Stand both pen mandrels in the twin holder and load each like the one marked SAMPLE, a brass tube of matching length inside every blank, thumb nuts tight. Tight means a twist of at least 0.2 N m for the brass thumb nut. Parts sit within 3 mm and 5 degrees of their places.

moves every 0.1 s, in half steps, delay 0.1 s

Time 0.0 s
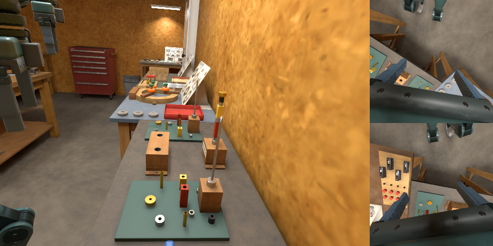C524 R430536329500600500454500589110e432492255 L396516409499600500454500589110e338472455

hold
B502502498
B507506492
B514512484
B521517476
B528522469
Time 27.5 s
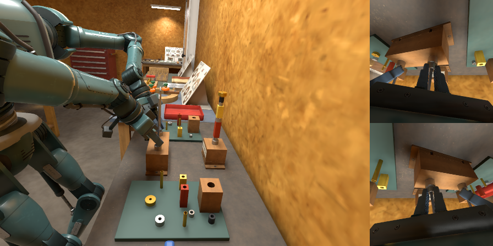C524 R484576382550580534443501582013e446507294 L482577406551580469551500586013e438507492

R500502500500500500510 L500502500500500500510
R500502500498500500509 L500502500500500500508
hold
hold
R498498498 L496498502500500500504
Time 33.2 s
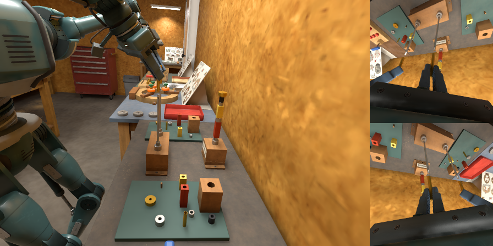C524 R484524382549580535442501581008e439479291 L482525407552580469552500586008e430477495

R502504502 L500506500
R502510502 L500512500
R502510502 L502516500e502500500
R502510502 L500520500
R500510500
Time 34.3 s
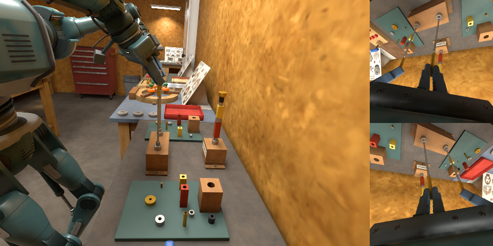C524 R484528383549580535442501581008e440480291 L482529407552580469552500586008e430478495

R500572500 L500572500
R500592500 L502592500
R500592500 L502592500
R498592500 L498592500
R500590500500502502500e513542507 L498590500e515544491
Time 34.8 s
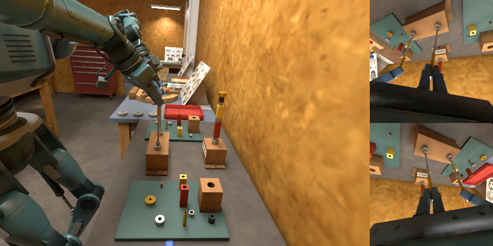C524 R484548383549580535442501581008e443492292 L482549406552580469552500586008e435489494

R500578500e511536509 L500578500
R500560500 L500560500
R498542500 L500542500
R500526500 L500526500
R500514500 L500514500
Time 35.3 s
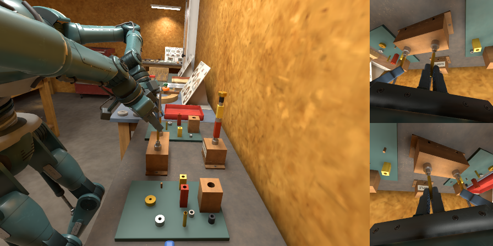C524 R484565383549580534442500582008e445499293 L482566406552580469552500586008e437498493

hold
hold
hold
R500502500500500500508 L500502500500500502508
hold
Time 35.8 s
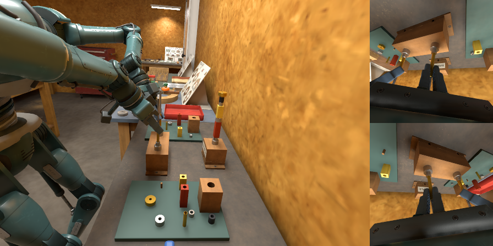C524 R484566383549580534442500582008e445500293 L482566406552580468552500586011e437498493

hold
hold
R491494493500500500503 L489492509500500500504
R477486482 L467482520
R470480464500504500505 L461478545500494500504
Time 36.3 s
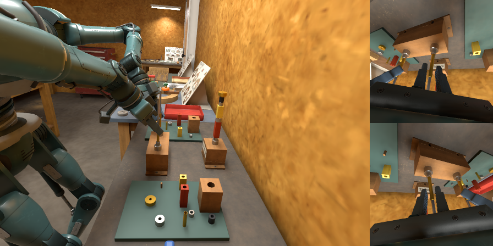C524 R482565381549580534442500582019e444499291 L478565408551580468552501586020e435497496

R474482446500512500500 L477486574500484500500
R497494430500520500500 L502500594500476500500
R527508424500526500500 L525510603500472500500
R547520423500528500505 L537516602500472500505e451504543
R553522422500530500500 L541520605500472500500e456504533
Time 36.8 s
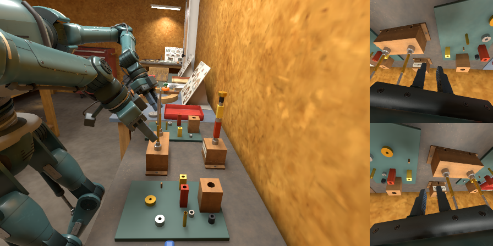C524 R484564363555580525459500591029e435500280 L480565432557580480533501594029e421498510

R553522422500530500500 L541518605500472500500
R553520420500530500500 L541518607502472502500
R553528426500528500504e489508489 L541524601502472502504
R552540436500528500500e504508502 L542536591500472500500
R545548455500526500500 L541550571500476500500
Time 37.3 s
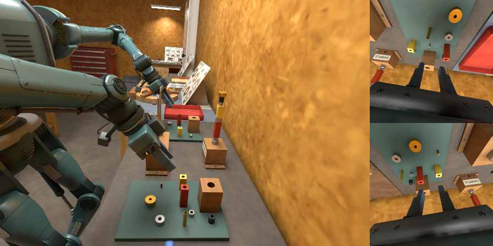C524 R498572343559580510484500599033e431503276 L491572460560580495507501600033e413500515

R534550476500522500500 L535558542500480500500
R520536493500514500500 L523546516500486500500
R508516497
hold
L500498500
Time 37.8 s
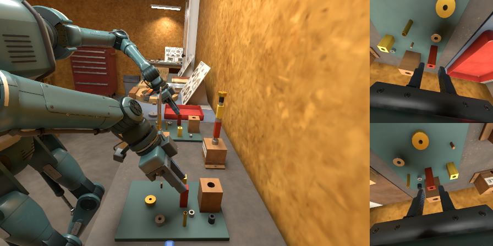C524 R503579339560580503495500600033e434506279 L496581465559580501497501600033e416504513

R500500500 L500500500
R504514500498498498500 L506514500502498500500
R510538501498496498500 L514534499502498498500
R512546503 L516542499
R510534503500498498500 L512532499
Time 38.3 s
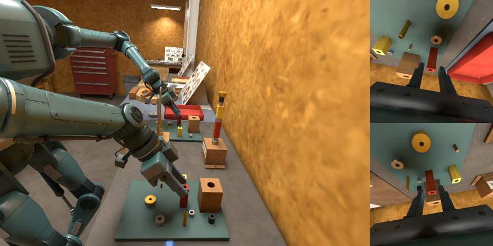C524 R505586340560580503494501600033e436509281 L499587465560580503496500600033e419507511

R504516502 L504516500
hold
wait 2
R502500500500500500480 L500500500500500500480
hold
R500500500
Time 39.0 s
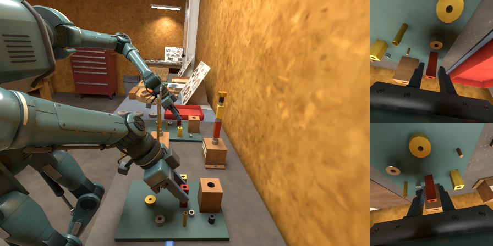C524 R506588340561579504493501600028e436511282 L499589465560580502496500600027e419508511

hold
hold
hold
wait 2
R500470500 L500466500
R500438500 L500432498500502500500e491460511
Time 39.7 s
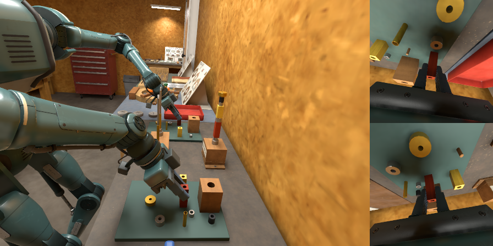C524 R506586340561579503493501600019e436510281 L499586465560580502496500600019e419507511

R500414500500492500500 L498408494500508500500
R500408502500486500500 L495402486500514500500
R497404508500482500500 L490406465500520500500
R491408519500480500500e483452487 L484416445500520500500
R482414533500480500500 L481426429500520500500
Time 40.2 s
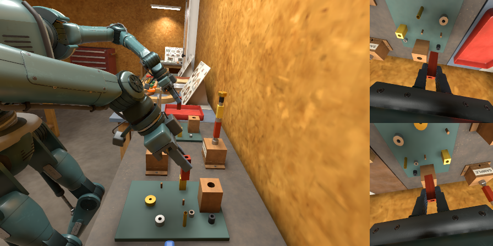C524 R505561342560579511481501598019e431498276 L497562458560580494509500600019e415496514

R475422548500480500500 L479432423500520502500
R470428558500480500500 L477434421500522502500
R468432560500480500500 L477432421500522500500
R468432562500480502500 L477432421500520500500
R468432562500480502500 L477434419500520500500
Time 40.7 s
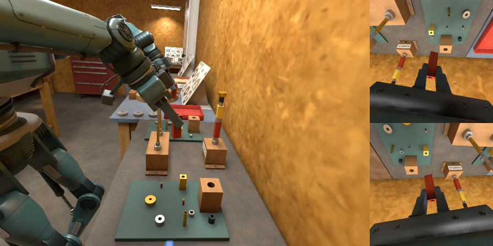C524 R497541357557579522463501593019e432489278 L491543437558580483528500596019e419487509

R468430562500480500500 L477434419500520500500e522458470
R466432562500480500500 L475434420500520500500e522456466
R465440569500480500500 L474436418498520500500e524460462
R463454571500480500500 L474446416498520500500e525466460
R466478564500484500500 L479470425500518500500e525476460
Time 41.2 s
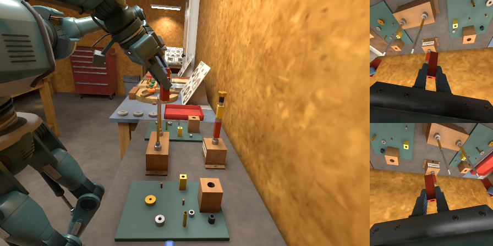C524 R487525375552579532446501584019e436480286 L484526415553580472546500589019e426477500

R473494552500488500500e516482529 L482490437500514500500
R484500529 L489498463
R495500510502498500500
hold
hold
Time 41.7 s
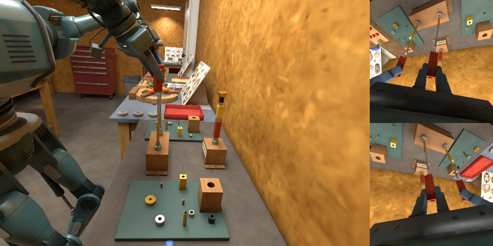C524 R484524382550579536442500581019e438478290 L481525406552580469551500586019e429475495

hold
hold
R502512502 L500512500500502500500
R504526504 L502528500
R502546504 L502548500
R500564500 L500566500
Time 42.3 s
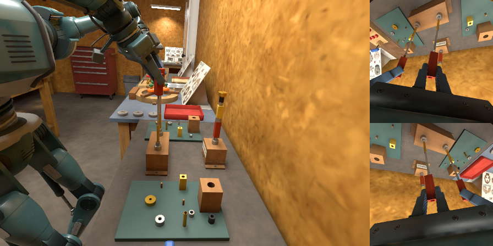C524 R484530383550579536442500581019e440481290 L482531407551580469552500586019e430477495

R500580498 L498578500
R500582498 L500582500
R498570500 L500568500
R498548500498500500500 L498548500
R498524500 L498526500
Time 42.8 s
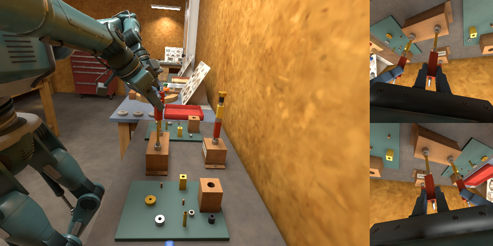C524 R484548382550579535442501581019e443490291 L481549406551580469552500585019e434487494

hold
R500502500
hold
hold
R500502500502500500500 L502502500
R500506500 L502504500
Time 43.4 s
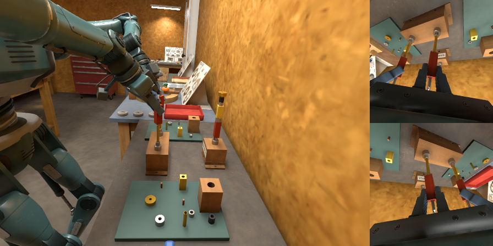C524 R484549382550579535442501581019e443491291 L482550407551580469552500586019e434488494

R500508500502500502500 L502506500
R502506500 L500506500
R502508500 L500508500
R500510500 L500510500e502498496
hold
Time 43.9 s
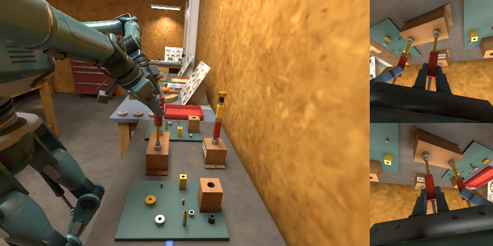C524 R484552382549579536442500581019e443492291 L482552407551580469552500586019e435488494

hold
hold
L500512500500484500500
L500524500500470500500
L500528500500464500500
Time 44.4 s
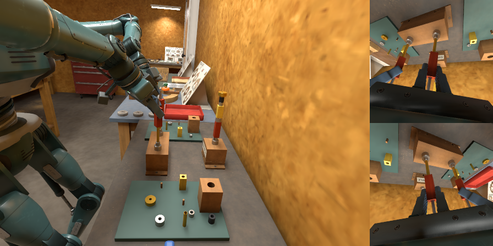C524 R484552382549579536442500581019e443492291 L482555407554580474542500591019e437490491

L500526500500464500500
L502526502500464500500
L500528502500464500500
L500528502500466500500
L500528502500466500500
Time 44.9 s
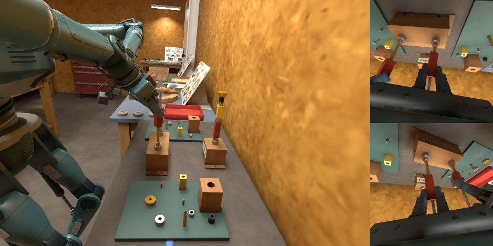C524 R484552382549579536442500581019e443492291 L482562407560580494510500600019e443495482

L500524502500470500500
L500520500500476500500
L500512500500486500500
hold
hold
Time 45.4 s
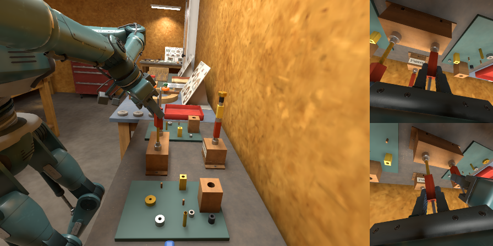C524 R484552382549579536442500581019e443492291 L482567407560580505492500600019e446499476

L500500500500500500520
hold
hold
hold
R500502500500502500500 L496498500500500500503
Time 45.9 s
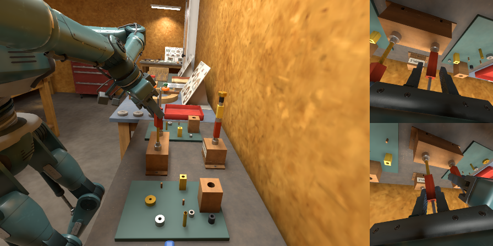C524 R484552382549579536442500581019e443492291 L482567407560580505492500600039e446499476

R500514500500514500500 L478490499
R500524500500526498500e518510527 L460482501500500500503
R500528500500532498500e520508529 L447476516
R500526498500534500500e520514531 L446476538
R500528498500534500500 L462482563
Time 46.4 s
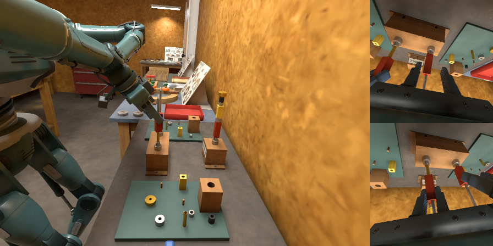C524 R484558382556579524461500592019e447495297 L471562411560580505492500600045e444496480

R500528498500532500500 L481488575
R498528498500532500500 L494496553
R500526498500532500500
R500524498500526500500
R500518498500520500500
